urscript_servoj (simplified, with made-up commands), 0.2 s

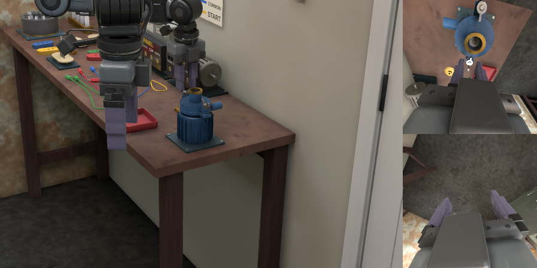R joints -34 98 15 101 -69 3 105, 363 -552 1175, 0 0 -100, 0 -100 0, 94. L joints -6 -1 -3 99 -20 -93 -32, 392 197 971, 0 0 -100, -82 -58 0, 28. Torso joints 769. Base. Camera 557 -1520 1622, -6 90 -42, 100 8 1
right: servoj([-0.5994, 1.7159, 0.2532, 1.7588, -1.2043, 0.0532, 1.8305])
right: rq_move(0)
left: servoj([-0.1067, -0.0123, -0.0475, 1.7306, -0.3543, -1.6250, -0.5577])
left: rq_move(180)
set_torso([0.769])
set_base([0.000, 0.000, 0.0000])

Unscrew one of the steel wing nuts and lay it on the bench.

left: servoj([-0.1034, 0.0013, -0.0596, 1.6956, -0.3496, -1.5901, -0.5482])
set_base([0.000, 0.000, 0.0003])
